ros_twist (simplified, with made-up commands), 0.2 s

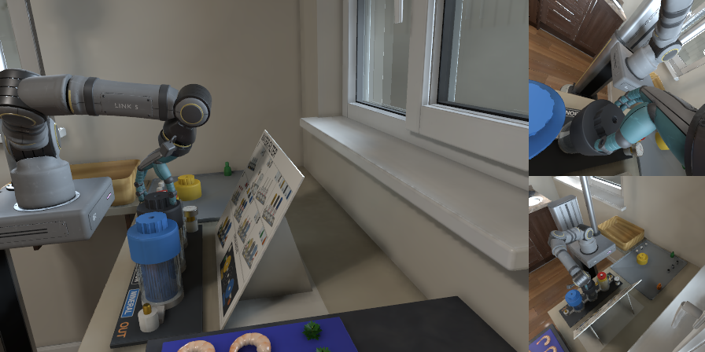R 362 -219 178, 0 0 -100, -83 56 0, 66, tips 13 0 105, 18 78 106, 3 78 105. Base. Camera 484 -1009 449, 12 95 -29, 99 -14 -5

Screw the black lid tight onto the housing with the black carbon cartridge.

twist: {linear: {x: 0.000, y: 0.000, z: 0.000}, angular: {x: 0.00, y: 0.00, z: 0.00}}
gripper: {position: 0.049}
thumb: {thumb_x: -0.001, thumb_y: 0.054, thumb_z: 0.000}
index: {index_x: 0.000, index_y: -0.045, index_z: 0.000}
middle: {middle_x: 0.000, middle_y: -0.051, middle_z: 0.000}
cmd_vel: {linear: {x: 0.000, y: 0.000}, angular: {z: 0.00}}
